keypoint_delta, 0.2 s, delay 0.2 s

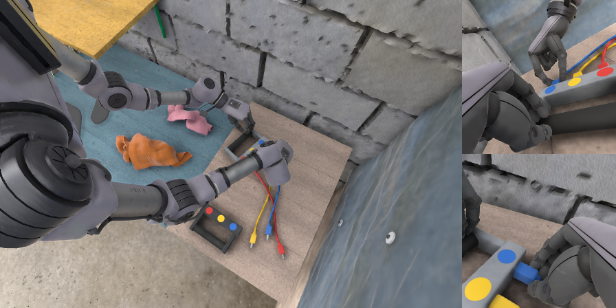R 140 893 413, -22 93 30, 64 -9 76, 11, tips 12 32 124, 22 61 127, 5 56 126, -12 43 56, -28 40 51. L 39 877 500, 31 92 -24, -87 38 32, 11, tips 15 -34 124, 22 -59 125, 5 -62 127, -11 -40 66, -27 -38 60. Base. Camera 917, -1 91 41, 100 2 0

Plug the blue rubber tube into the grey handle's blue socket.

R503468494500502495506501502t500498500i500502500m500503500r500500500l500500500 L500484496485504504504497496t500504500i501496500m500490502r500500500l500500500 B500500500
